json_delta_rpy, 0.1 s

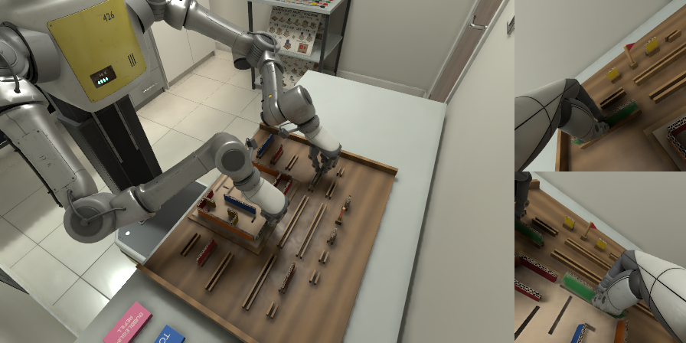R 682 -79 63, -9 5 -99, 100 -1 -9, 0, tips 17 41 134, 18 58 136, 7 48 68, -11 46 60. L 734 155 45, 0 0 -100, -100 -1 0, 0, tips 17 -43 134, 17 -59 136, 7 -47 76, -11 -44 68. Base. Camera 865 -427 698, -35 55 -76, 86 50 -3

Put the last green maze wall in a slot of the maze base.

{"right": {"position": {"x": -1.1, "y": -0.6, "z": -1.1}, "rotation": {"roll": -0.5, "pitch": -1.1, "yaw": 0.0}}, "left": {"index": {"index_x": 1.0, "index_y": 1.3, "index_z": 0.2}}}
